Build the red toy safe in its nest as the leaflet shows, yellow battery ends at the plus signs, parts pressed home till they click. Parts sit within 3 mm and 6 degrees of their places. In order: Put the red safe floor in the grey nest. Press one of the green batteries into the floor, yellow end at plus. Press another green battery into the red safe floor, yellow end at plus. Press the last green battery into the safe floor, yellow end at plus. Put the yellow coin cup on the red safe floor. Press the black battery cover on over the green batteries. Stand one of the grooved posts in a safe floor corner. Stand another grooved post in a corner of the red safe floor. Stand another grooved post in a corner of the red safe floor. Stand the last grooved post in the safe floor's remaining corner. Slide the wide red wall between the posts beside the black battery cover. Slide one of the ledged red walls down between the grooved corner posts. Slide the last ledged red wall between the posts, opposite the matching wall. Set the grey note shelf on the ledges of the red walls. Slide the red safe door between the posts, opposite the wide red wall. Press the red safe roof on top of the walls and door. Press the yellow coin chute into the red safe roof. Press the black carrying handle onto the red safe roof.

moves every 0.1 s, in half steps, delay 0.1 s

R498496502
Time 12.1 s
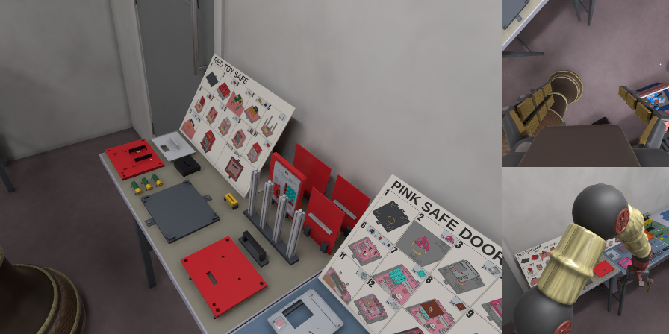C540 R386597330500600500501500400132e331452377

B501498502
B505493506
B510486512
B515479518
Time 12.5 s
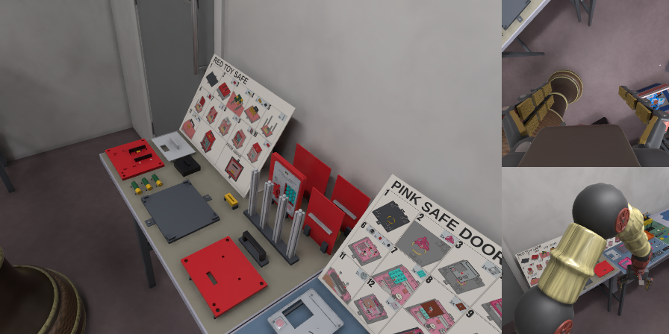C540 R388597330500600500502500400132e332452376

B520472525
B525465530
R498498498 B529460535
B533455540
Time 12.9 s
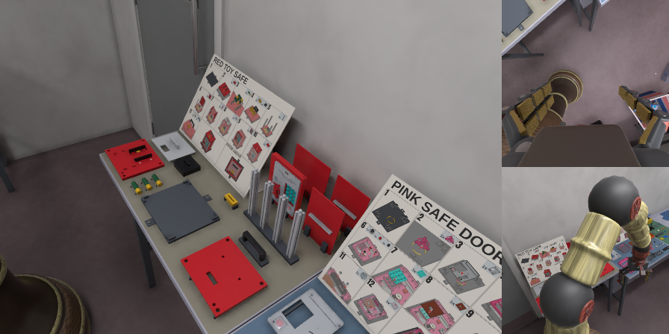C540 R404597326500600500510500401132e343452368

B537451544
B540447547
B541444549
B543443551
